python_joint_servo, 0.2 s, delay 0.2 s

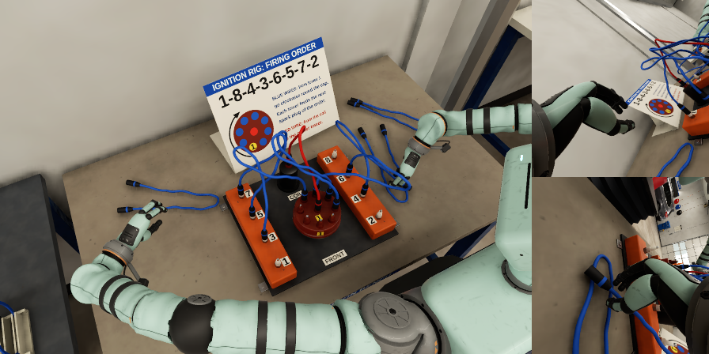R joints 70 63 -84 93 -67 59 51, 456 -169 32, 26 21 -94, -62 78 0, 23, tips 12 21 104, 20 57 105, 5 57 105. L joints 81 85 -120 49 -105 -101 -88, 524 513 241, 49 -57 -66, -40 52 -75, 22, tips 13 -22 105, 20 -57 105, 5 -57 105. Torso joints 258. Base. Camera 4 460 1052, 52 -22 -83, -43 -90 -3
right.servo_j([1.222, 1.093, -1.465, 1.627, -1.176, 1.035, 0.888])
right.gripper.move(0.023)
right.move_thumb(0.012, 0.021, 0.104)
right.move_index(0.020, 0.057, 0.105)
right.move_middle(0.005, 0.057, 0.105)
left.servo_j([1.415, 1.491, -2.101, 0.852, -1.825, -1.756, -1.531])
left.gripper.move(0.022)
left.move_thumb(0.013, -0.022, 0.105)
left.move_index(0.020, -0.057, 0.105)
left.move_middle(0.005, -0.057, 0.105)
torso.move(0.258)
base.move(0.000, 0.000, 0.000)

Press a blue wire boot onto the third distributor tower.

right.servo_j([1.215, 1.085, -1.465, 1.620, -1.177, 1.026, 0.884])
right.gripper.move(0.020)
right.move_thumb(0.013, 0.023, 0.104)
right.move_index(0.020, 0.055, 0.105)
right.move_middle(0.005, 0.055, 0.105)
left.move_index(0.020, -0.057, 0.106)
